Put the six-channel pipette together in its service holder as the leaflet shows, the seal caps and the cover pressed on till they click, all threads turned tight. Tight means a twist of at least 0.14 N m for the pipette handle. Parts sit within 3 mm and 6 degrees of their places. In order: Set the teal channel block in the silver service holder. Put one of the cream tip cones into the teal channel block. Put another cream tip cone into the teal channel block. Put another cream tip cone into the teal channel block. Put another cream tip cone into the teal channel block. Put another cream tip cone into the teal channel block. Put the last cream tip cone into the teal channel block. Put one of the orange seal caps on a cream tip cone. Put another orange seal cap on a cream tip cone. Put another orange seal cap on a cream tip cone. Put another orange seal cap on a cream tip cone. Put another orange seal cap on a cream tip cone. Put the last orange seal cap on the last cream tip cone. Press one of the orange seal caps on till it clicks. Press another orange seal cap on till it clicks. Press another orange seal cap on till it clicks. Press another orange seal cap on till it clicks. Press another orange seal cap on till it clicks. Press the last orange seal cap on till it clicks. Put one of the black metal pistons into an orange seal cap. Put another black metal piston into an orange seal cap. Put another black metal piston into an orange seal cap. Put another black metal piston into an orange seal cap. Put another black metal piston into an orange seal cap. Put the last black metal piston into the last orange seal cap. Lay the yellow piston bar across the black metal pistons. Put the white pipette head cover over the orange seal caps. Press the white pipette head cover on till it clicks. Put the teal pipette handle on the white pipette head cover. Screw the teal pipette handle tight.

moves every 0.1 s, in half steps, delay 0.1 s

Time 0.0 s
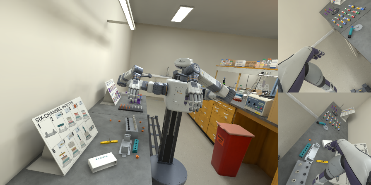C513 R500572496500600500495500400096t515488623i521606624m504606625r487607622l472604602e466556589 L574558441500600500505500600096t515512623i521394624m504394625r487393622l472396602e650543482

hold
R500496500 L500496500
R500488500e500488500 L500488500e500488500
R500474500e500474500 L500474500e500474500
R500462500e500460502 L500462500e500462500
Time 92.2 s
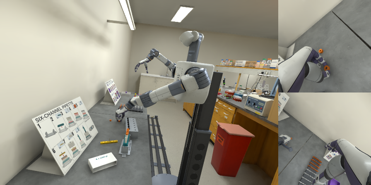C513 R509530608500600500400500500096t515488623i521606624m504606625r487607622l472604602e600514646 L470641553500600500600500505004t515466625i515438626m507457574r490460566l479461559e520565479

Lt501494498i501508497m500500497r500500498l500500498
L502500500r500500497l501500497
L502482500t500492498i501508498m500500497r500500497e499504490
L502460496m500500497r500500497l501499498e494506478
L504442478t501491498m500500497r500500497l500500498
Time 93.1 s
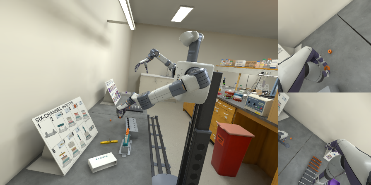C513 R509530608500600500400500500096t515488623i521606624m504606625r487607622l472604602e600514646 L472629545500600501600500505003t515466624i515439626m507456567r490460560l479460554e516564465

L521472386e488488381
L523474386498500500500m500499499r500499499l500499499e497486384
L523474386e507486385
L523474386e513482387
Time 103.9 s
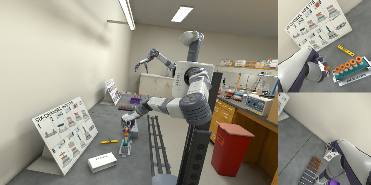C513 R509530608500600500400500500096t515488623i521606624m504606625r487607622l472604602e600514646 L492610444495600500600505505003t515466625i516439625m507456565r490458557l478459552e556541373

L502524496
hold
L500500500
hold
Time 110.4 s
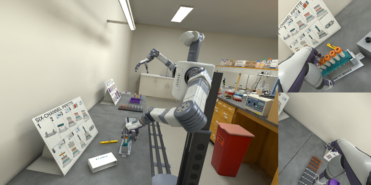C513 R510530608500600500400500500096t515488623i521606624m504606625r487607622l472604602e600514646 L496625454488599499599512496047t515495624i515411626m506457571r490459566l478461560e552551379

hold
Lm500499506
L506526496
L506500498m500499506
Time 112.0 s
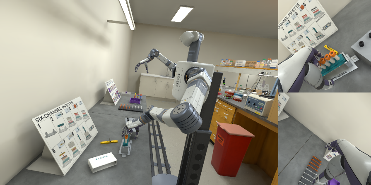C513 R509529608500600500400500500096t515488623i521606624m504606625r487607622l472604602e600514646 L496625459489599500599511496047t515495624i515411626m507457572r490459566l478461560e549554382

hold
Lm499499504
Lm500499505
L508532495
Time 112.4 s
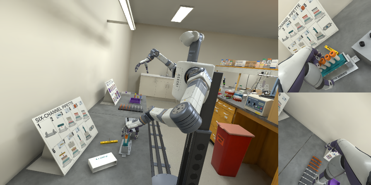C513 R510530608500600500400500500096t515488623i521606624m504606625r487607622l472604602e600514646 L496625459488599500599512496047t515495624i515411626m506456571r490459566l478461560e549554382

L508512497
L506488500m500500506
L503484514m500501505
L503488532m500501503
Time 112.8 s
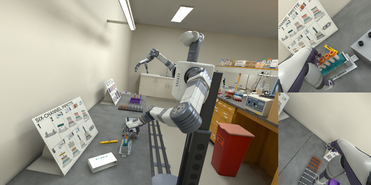C513 R509530608500600500400500500096t515488623i521606624m504606625r487607622l472604602e600514646 L497624459491600499599509496047t515495624i515411626m506455575r490459566l478461560e549554381

L505498532m500501499
L503504516m500500497
L500510502
L500518496
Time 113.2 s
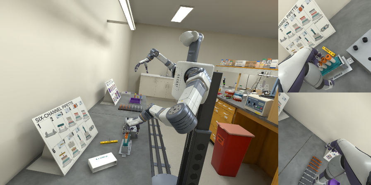C513 R509530608500600500400500500096t515488623i521606624m504606625r487607622l472604602e599514646 L498623464492600500600508496047t515495624i515411626m506456576r490459566l478461560e546556384

L500520496
L502524496
L502530496e498504504
L502536494
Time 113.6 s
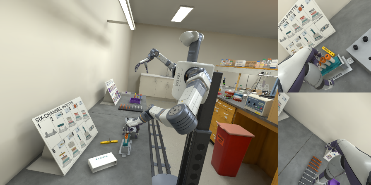C513 R509529608500600500400500500096t515488623i521606624m504606625r487607622l472604602e599514646 L497625464490600500599510496047t515495624i515411626m506456572r490459566l478461560e547557384

L504536494
hold
Lm500500504
Lm500500505
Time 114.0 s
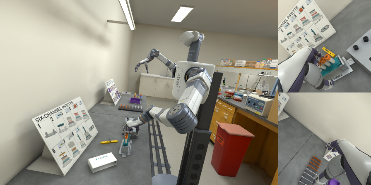C513 R510530608500600500400500500096t515488623i521606624m504606625r487607622l472604602e600514646 L496625464488599500599512495047t515495624i515411626m506456571r490459566l478461560e546557385

hold
L506526494m500500506
L506500496
L504484506m500500506
L500486526m500501505
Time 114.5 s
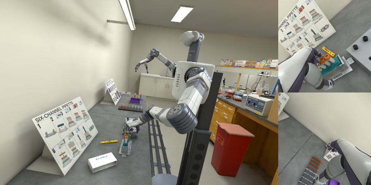C513 R509530608500600500400500500096t515488623i521606624m504606625r487607622l472604602e600514646 L497625464490599499599510496047t515495624i515411626m506456574r490459566l478461560e546556384

L499492536m500501500
L502502526m500500497
L501508508
L500514500
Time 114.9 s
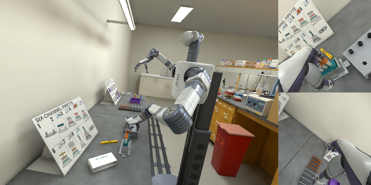C513 R509530608500600500400500500096t515488623i521606624m504606625r487607622l472604602e599514646 L497623469492600500600508496047t515495624i515411626m506457576r490459566l478461560e543558388

L500518496
L500522496e498502502
L502528496
L502532496
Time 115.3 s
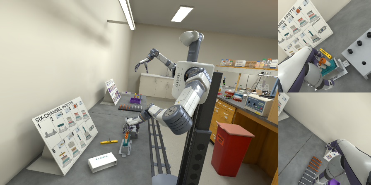C513 R509529608500600500400500500096t515488623i521606624m504606625r487607622l472604602e600514646 L497625469491600500599509496047t515495624i515411626m506457573r490459566l478461560e543559388

L504536494
L506536494
Lm500500504
L507536493m500500506
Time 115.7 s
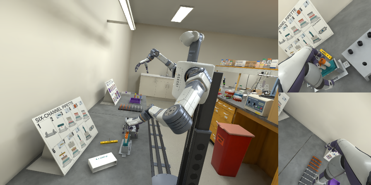C513 R510529608500600500400500500096t515488623i521606624m504606625r487607622l472604602e600514646 L496625469488599500599512495047t515495624i515411626m506456571r490459566l478461560e543559388

hold
Lm500500507
L506520496m499500506
L506494498
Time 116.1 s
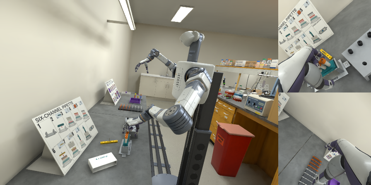C513 R510530608500600500400500500096t515488623i521606624m504606625r487607622l472604602e600514646 L496625469488599500599512495047t515495624i515411626m507456571r490459566l478461560e543559388

L503484510m500500506
L500486530m500500504
L503496534m500500499
L504502520m500500497
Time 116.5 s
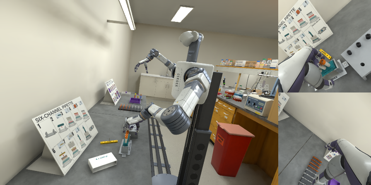C513 R508530608500600500400500500096t515488623i521606624m504606625r487607622l472604602e599514646 L497623471492600500600508496047t515495624i515411626m506457578r490459566l478461560e542560389

L502510504m500500497
L500516498e498500502
L500520496m500500499
L500522496
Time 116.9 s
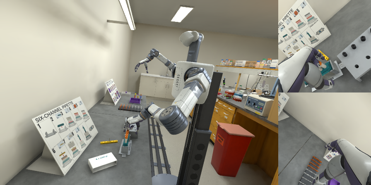C513 R509529608500600500400500500096t515488623i521606624m504606625r487607622l472604602e599514646 L498624474492600500600508496047t515495624i515411626m506457574r490459566l478461560e541561392

L502530496
L504536496
L506538494
Lm500500504
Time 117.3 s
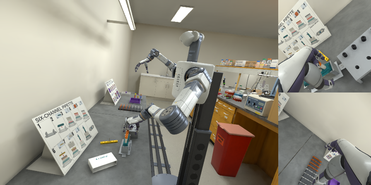C513 R510529608500600500400500500096t515488623i521606624m504606625r487607622l472604602e600514646 L497625474489599500599511496047t515495624i515411626m506456571r490459566l478461560e541562392

Lm500500505
L506536494m500500506
hold
L506530494m500500507
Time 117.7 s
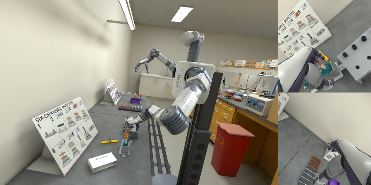C513 R510530608500600500400500500096t515488623i521606624m504606625r487607622l472604602e600514646 L497625474488599500599512495047t515495624i515411626m506456571r490459566l478461560e541562392

L506506496m500500506
L504484498m500500506
L500470500m500500505
L498460500m500500501e490478495
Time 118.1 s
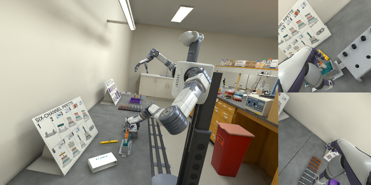C513 R509530608500600500400500500096t515488623i521606624m504606625r487607622l472604602e599514646 L497623474491600500600509496047t515495624i515411626m506456577r490459566l478461560e541562391

L502452500m500500498
L502448504t500492500i500506500m500500497
L497454518500498498500t500487500i500511500m500500497
L491470535500494494500t500488500i500511500
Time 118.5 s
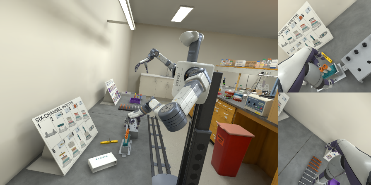C513 R509529608500600500400500500096t515488623i521606624m504606625r487607622l472604602e599514646 L498613474492600500600508496041t515491624i515414626m506456575r490459566l478461560e539558390

L487498561499490492500t500490500i500511500
L484524580499488490500t500491500i500512500e447538587
L486546577499488490500t500492500i500512500e459540586
L489550557500492494500t500492500i500507500e477534564
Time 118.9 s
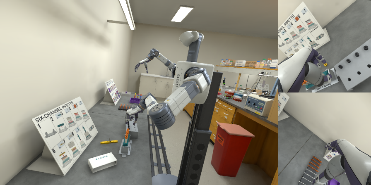C513 R509530608500600500400500500096t515488623i521606624m504606625r487607622l472604602e599514646 L495614487498600499600502503020t515478624i515430626m506456574r490459566l478461560e530562402

L496542528502496496500t501499500i501505499e497524534
L499526508t501494499i501509498m500500497r500500498l501499498
L500512500t500499500i500503500m500500501r500501500l501500500
Lt500495499i500504499m500500499r500500499l500500499
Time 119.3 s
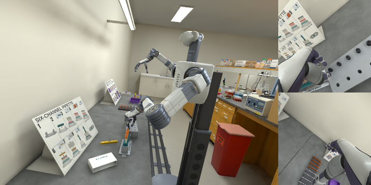C513 R509530608500600500400500500096t515488623i521606624m504606625r487607622l472604602e599514646 L494622492501600500600499506009t516472624i516439625m506456572r490459565l479461558e528567410

L500500500t499500501i499496501m500500502r500500501l500500501
Lr500500501
hold
L500512500
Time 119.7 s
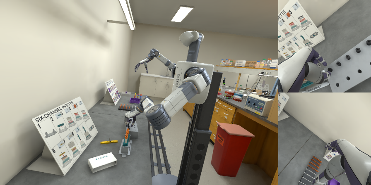C513 R509530608500600500400500500096t515488623i521606624m504606625r487607622l472604602e600514646 L494622492500600500600500505010t515471625i515436626m506457574r490460566l479461559e528567410

L500530500t500497500i500501500
L500534500t500493500i501506500
L500522500t500493500
L500508500500500502500t500493500i501506500
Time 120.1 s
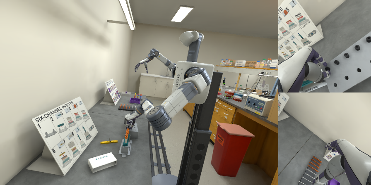C513 R509530608500600500400500500096t515488623i521606624m504606625r487607622l472604602e600514646 L494627492500600500600500505003t515466625i516440626m506456575r490460566l479461559e529569411

Lt500498499
Lt501493498i500506498m500500499r500500499l500500499
Lt501491497i501508497m500500497r500500497l500500497
L500502500l501500497
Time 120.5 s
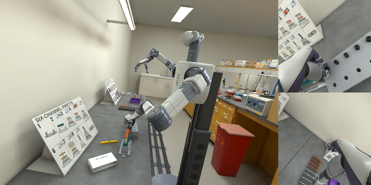C513 R509530608500600500400500500096t515488623i521606624m504606625r487607622l472604602e600514646 L494627492500600500600500505001t515465625i516442626m506456573r490460565l478461558e530569411

Lt501490497i501508497m500500497r500500497
Lm500500497r500500497l501499498
L500496500m500500497l500500498
L500472500m500500497r500500497l500500498
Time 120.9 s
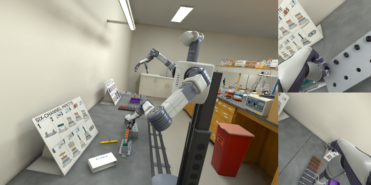C513 R509530608500600500400500500096t515488623i521606624m504606625r487607622l472604602e600514646 L494627492500600500600500505001t515464625i516441626m507456569r490460561l479460555e530569411

L498442500e484478497
L500416500m500500497r500499498l500499498e476468496
L500406496e475464494
L498410478e486462479
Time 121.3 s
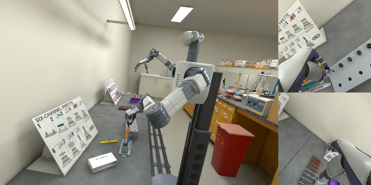C513 R509530608500600500400500500096t515488623i521606624m504606625r487607622l472604602e599514646 L494612492499600500600501506001t515464625i516441626m507456566r490459559l479460553e526564410

L496422454m500499498r500499499l500499499e501458458
L496444424e522452430
L494462402
L493480386
